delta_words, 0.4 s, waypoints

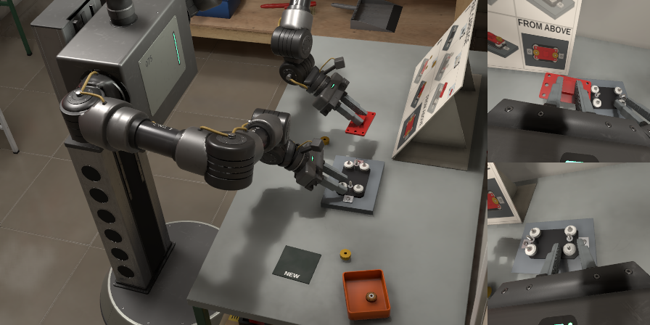R 117 1222 1216, 78 61 -9, -11 0 -99, 32. L 182 1148 1380, 73 58 -36, -44 0 -90, 23. Base. Camera 1268, -7 68 73, 99 10 0

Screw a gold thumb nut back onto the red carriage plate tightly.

R left 1 up 28 near 5 ccw 1 tipleft 2 open 12 L right 0 close 6 B500500500
